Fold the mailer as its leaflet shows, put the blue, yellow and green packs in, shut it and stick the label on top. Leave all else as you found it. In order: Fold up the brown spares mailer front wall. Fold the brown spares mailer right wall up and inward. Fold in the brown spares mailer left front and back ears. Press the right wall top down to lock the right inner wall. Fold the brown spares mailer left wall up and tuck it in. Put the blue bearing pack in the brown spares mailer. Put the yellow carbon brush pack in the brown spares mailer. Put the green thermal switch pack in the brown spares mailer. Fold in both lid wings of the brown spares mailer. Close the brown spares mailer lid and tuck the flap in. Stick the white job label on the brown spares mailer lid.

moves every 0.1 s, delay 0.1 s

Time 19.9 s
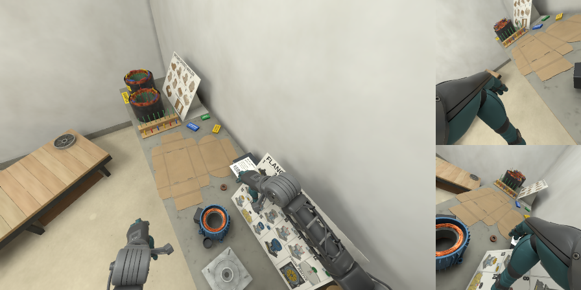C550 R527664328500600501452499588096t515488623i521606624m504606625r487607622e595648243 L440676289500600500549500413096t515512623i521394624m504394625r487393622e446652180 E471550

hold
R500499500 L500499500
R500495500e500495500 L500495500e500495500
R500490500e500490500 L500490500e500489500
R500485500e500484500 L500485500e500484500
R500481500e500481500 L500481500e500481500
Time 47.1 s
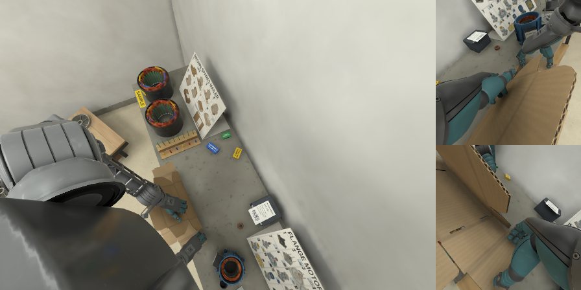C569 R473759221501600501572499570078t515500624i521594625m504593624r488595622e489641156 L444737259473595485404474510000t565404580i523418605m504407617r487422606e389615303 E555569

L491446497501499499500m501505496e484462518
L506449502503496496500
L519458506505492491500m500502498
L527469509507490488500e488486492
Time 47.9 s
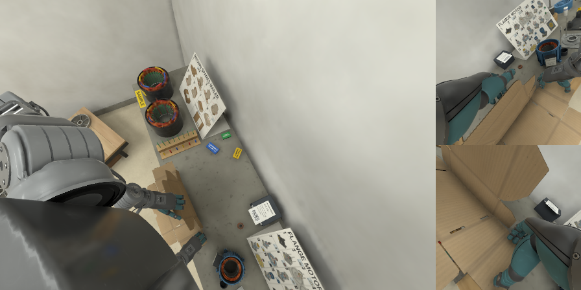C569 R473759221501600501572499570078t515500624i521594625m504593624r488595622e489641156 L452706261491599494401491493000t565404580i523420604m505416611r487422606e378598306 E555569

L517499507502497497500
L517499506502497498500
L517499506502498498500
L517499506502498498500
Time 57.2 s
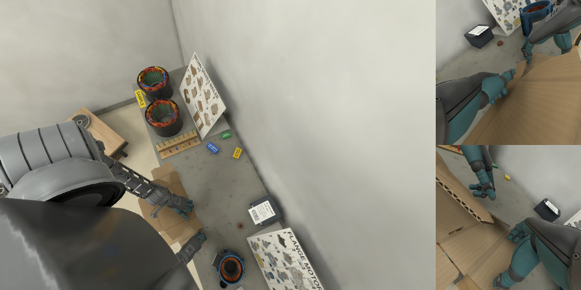C569 R473759221501600501572498569081t514498624i521594625m504594625r488595622e489641157 L451753260477596484403478505000t565404580i523418605m505411612r487422606e398626298 E555569

Rt501503501 L470458487m500503499
Rt501503501 L471453487500500502500m500505499
Rt502504501 L475448489m500504499e475462515
Rm501501502 L485443493500500500500m500503499e482461521
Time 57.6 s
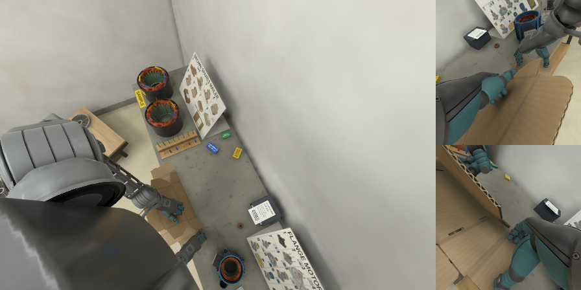C569 R473759222501600501572498569081t514497624i521594625m503594625r488595622e489641157 L440737256471594484404472506000t565404580i523419605m505412612r487422606e388614304 E555569

L500445500502497497500i500501499e485464517
Rt502504501 L513451505505494493500e485470507
L525462510507491489500e486480496
Rt502504501 L533472514509489488500e488491488
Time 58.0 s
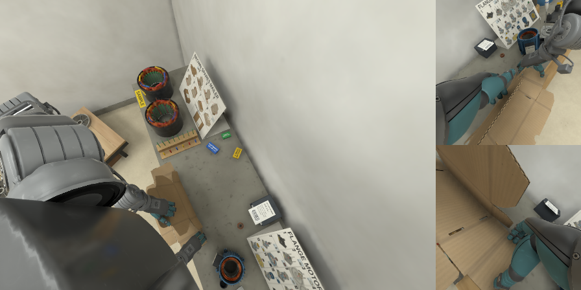C569 R473759221501600501572498569081t514498624i521594625m503594625r488595622e489641157 L438715255476596485403476501000t565404580i523420604m505415611r487422606e382600310 E555569

L533484513508490490500i500500501
Rt503504500 L526492511506494493500
Rm501501501 L521497510504496496500
Rt503505500 L518499509503497497500
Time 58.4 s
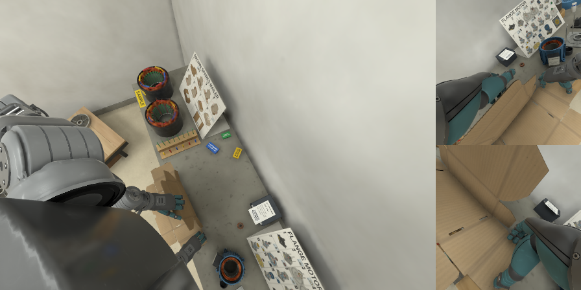C569 R473759221501600501572498569081t514499624i521594625m504594625r488595622e489641157 L451707260491599493401490487000t565404580i523420605m505415611r487422606e378598305 E555569

Rt503505501 L518499508502498497500
L516499508502498497500
L517499508502497498500
Rm501500502 L517499508503497498500
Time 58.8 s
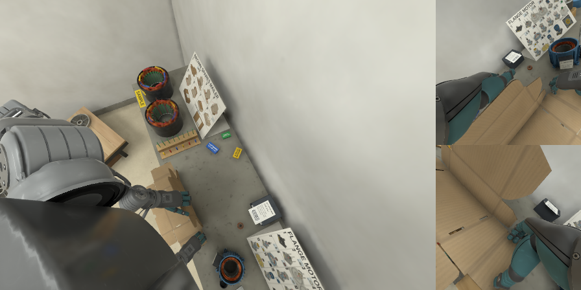C569 R473759221502600501572498569081t515499624i521594625m504595625r488595622e489641157 L459707263495600496402494484000t565404580i523420605m505415611r487422606e379601303 E555569

Rt503505501 L514489507502498498500
L509475505502499498500
L505465503
L501464501e500481519
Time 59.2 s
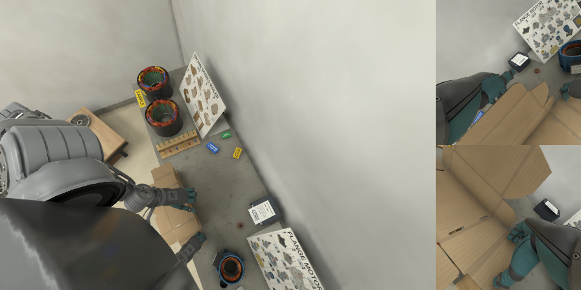C569 R473759221502600501572498569080t515499624i521594625m504595625r488595622e489641157 L464702266498600499402498480000t565404580i523420605m505415611r487422606e379602303 E555569

L499473501
Rm501499501 L499487500
hold
L500500500
